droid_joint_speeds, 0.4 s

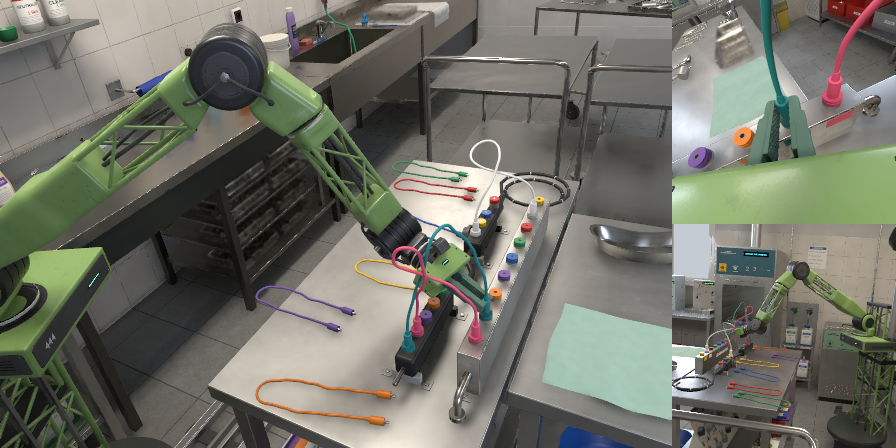R joints -7 56 95 61 -53 154, 1081 -52 133, 70 -62 -35, -67 -75 0, 14. Torso joints 775. Base. Camera 916 -822 829, -11 84 -53, 99 6 -12

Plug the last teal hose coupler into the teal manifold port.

[0.00, 0.04, -0.01, -0.01, -0.01, 0.02, 1.00, -0.002, 0.000, 0.000, 0.000]
